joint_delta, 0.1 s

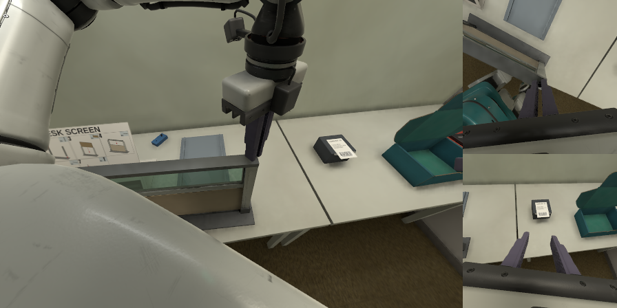R joints -3 123 9 124 -71 37 18, 490 -287 360, 61 25 -75, 38 -93 0, 49. L joints 119 32 -93 113 -62 92 151, 352 95 333, -1 1 -100, 94 -35 -1, 8. Torso joints 399. Base. Head 28 50. Camera 138 36 583, 57 30 -77, 47 -88 0

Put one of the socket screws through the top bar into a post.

L494501498505493495495492 B500500500 E500500
